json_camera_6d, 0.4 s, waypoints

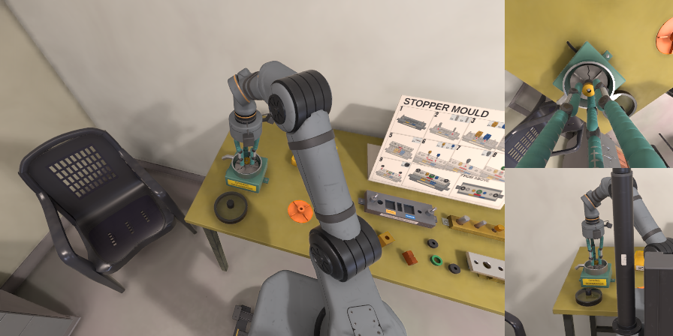R -20 -31 824, 0 60 80, 93 30 -22, 26. Base. Camera 1586, 0 -60 -80
{"arm": {"position": [-0.020, -0.031, 0.824], "rotation": [0.370, -0.740, 0.562, 0.929, 0.296, -0.222], "gripper": 0.026}, "base": [0.000, 0.000, 0.000]}

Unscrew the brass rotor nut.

{"arm": {"position": [-0.020, -0.032, 0.824], "rotation": [0.529, -0.675, 0.513, 0.848, 0.423, -0.318], "gripper": 0.041}, "base": [0.000, 0.000, 0.000]}
